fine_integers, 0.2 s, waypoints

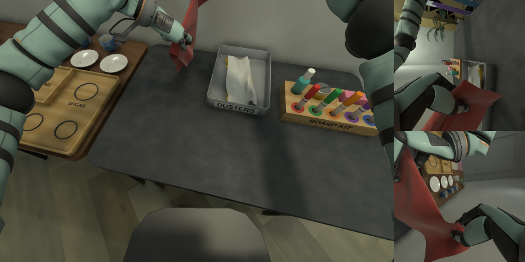R 735 6 291, 60 -2 -80, 12 99 7, 0, tips 15 36 103, 19 46 105, 3 48 105. L 616 38 181, 53 -30 -79, 49 87 0, 0, tips 12 -30 106, 19 -41 105, 1 -41 107. Base. Head 0 49. Camera 184 1 466, 47 0 -88, 0 -100 0
73530,595,29117,1788,24879,363,0,1477,3608,10298,1867,4590,10487,343,4821,10495,61558,3808,18061,6267,24187,-2172,0,1190,-2952,10570,1873,-4120,10521,122,-4141,10696,0,0,0,15,8508

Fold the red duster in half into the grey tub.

74316,132,26742,2199,25111,78,0,1490,4958,9680,1724,3553,10057,369,4291,10267,61399,3542,17218,5726,25379,-1742,0,1512,-5435,9551,1584,-2755,9937,412,-3216,10206,-2,6,0,31,8513
